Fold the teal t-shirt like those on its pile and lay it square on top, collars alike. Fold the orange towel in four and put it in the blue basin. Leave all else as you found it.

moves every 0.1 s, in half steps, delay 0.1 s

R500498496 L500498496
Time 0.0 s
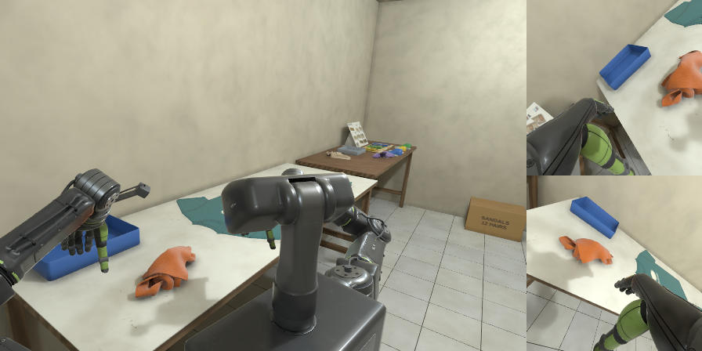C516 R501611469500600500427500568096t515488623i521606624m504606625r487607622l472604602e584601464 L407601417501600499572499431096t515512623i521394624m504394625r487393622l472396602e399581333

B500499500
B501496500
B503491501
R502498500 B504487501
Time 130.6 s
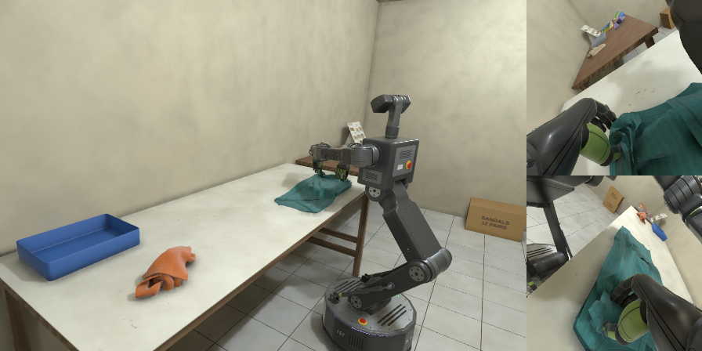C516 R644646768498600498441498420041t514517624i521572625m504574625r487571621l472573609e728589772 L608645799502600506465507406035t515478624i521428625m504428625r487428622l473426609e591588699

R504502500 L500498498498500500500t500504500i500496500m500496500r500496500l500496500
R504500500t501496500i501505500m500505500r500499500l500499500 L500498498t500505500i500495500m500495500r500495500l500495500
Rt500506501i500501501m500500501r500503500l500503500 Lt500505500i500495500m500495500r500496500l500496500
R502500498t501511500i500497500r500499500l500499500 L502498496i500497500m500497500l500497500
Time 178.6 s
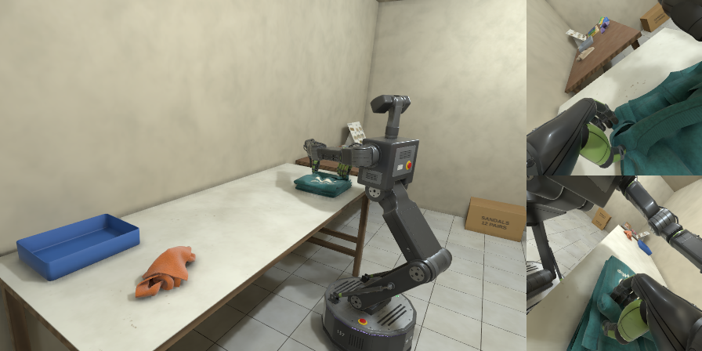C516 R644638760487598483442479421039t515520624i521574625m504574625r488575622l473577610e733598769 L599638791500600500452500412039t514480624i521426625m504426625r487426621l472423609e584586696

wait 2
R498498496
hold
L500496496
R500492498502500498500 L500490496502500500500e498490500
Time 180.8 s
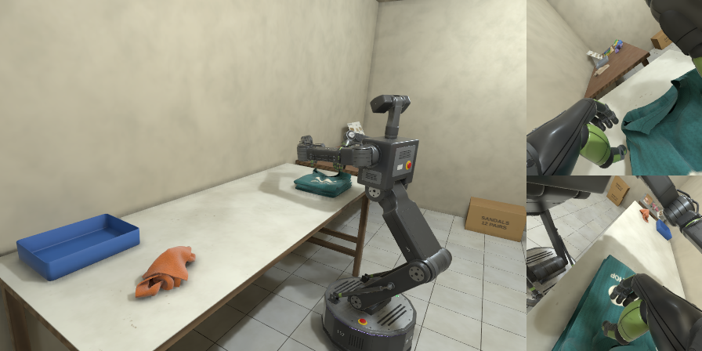C516 R636624754505600507441509420040t515519624i521574625m504574625r488575622l473577610e718589775 L594623782510598519454521414039t514480624i521426625m504426625r487425621l472423609e563584679

hold
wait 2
L500498498
hold
hold
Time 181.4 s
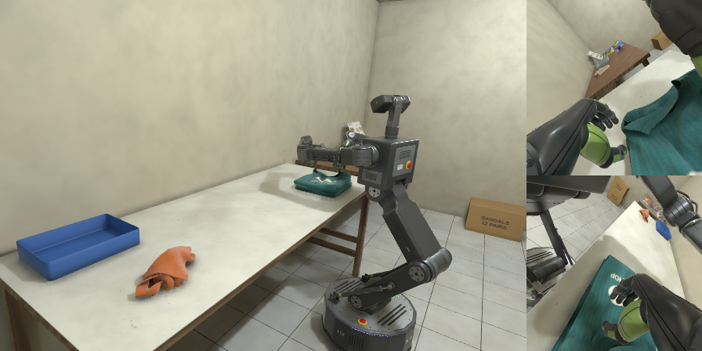C516 R636624754505600507441509420040t515519624i521574625m504574625r488575622l473577610e718589774 L594624782510598519454521414039t514480624i521426625m504426625r487425621l472423609e563585679

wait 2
R498500502502500498500m500501500 L503504494t501501500i500499500m500499500r500499500
R497502506t500498500i500502500m500502500r500502500l500502500 L507510491502498498500t501502500i500498500m500498500r500498500l500498500
R495506511504500496500 L509518487506496497500
R494510515507500495500t500497500i500503500m501503500r500503500l500503500 L512524483508496497500t500503500i500497500m500497500r500497500l500497500
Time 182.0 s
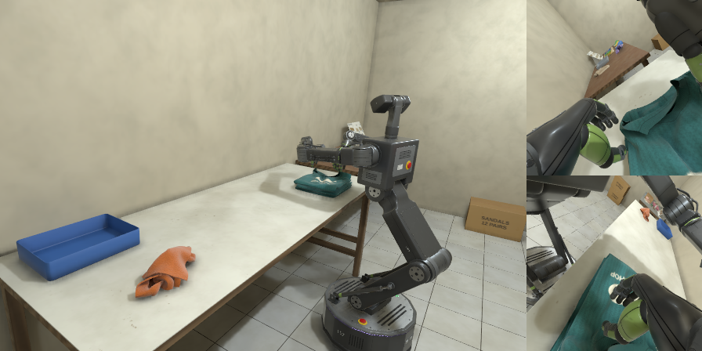C516 R636624755505600508441510420041t515519624i521575625m503575625r488575622l473577610e717589775 L595625782510598519454522414041t515481624i521425625m504425625r487425621l472423609e562586678

R496512520509500495500 L514528483509496495500
R500514522509500495500t500497500i500503500m500503500r500503500l500503500 L516528486511494495500t500504500i500497500m500497500r500497500l500497500
R504516523509500493500 L511526489511494495500
R506518521509500493500 L511524493511494495500
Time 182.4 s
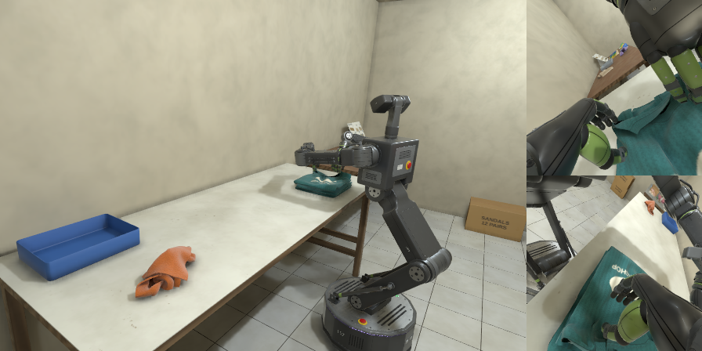C516 R635627760509599513441516421047t515516624i521578625m504578625r487578622l472580610e715590775 L598631779513596526458529414047t515484624i521422625m504422625r487422621l472420609e559591673

R508520521507500495500 L506520499511496495500
R512522519507500495500 L506518503508496497500e502514498
R516522520507500495500 L507516507506496497500e506510505
R518520520506500497500 L511512509506496497500
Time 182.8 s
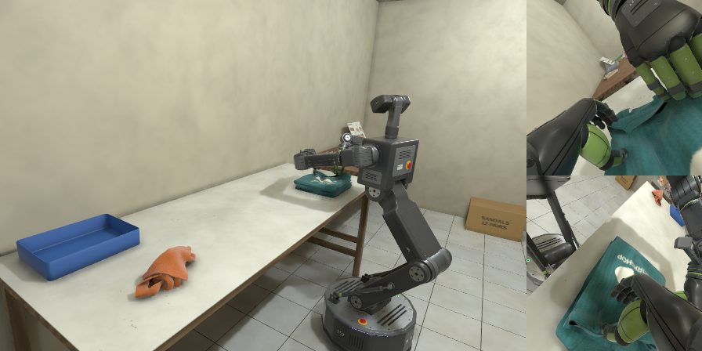C516 R637632765514597518442523422049t515515624i521579625m504579625r487580622l472582610e715590775 L599636779515593534463537415050t515486624i521421625m504421625r487420621l472418609e559595671

R516514520506500497500 L511508513506496499500
R516508520 L510500517506498499500
R514504520504500498500 L512498521504498498500
R514502518 L517496524504498498500
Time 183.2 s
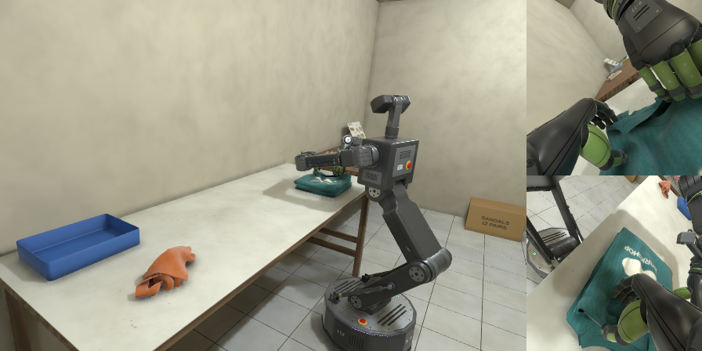C516 R641636770516596522443528423049t515515624i521579625m504579625r487580622l472582610e717591774 L602638783515591538465541416050t515486624i521421625m504421625r487420621l472418609e561597673

R514500518502500498500 L519494526504496498500
R514500518502500498500 L521494528
R514500518502500498500 L521494530504498498500
R514502518502500498500 L519494532504498498500
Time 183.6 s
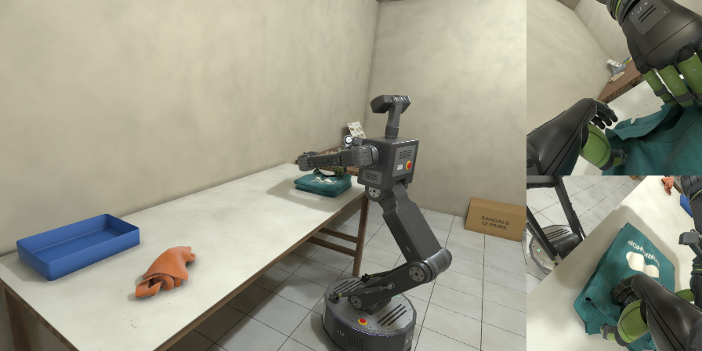C516 R644637775517596524443530423049t515515624i521579625m504579625r487580622l472582610e719590774 L606638790516590540468543416050t515486624i521421625m504421625r487420621l472418609e566598678

R516502520 L519496530504496498500
R518504522 L521498530504496498500
R517504524 L523500533504496500500
R517506524 L522500535504496500500
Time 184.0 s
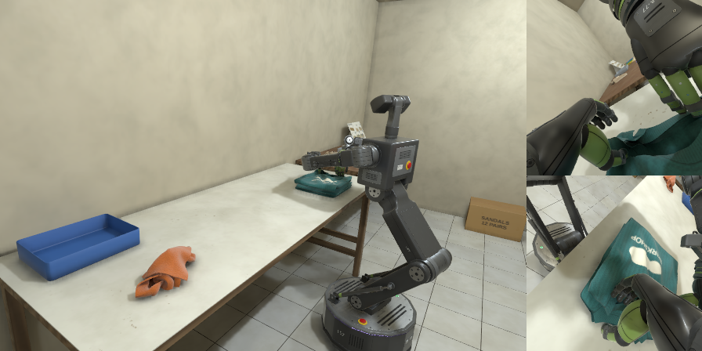C516 R647638780518595525443531424049t515515624i521579625m504579625r487580622l472582610e722590774 L610637797516589543470546416050t515486624i521421625m504421625r487420621l472418609e572599684

R517506524 L521500532504494498500
R517506524 L519502530504494498500
R516504520e508494499 L517500526504496498500
R512502515 L514498520504496498500
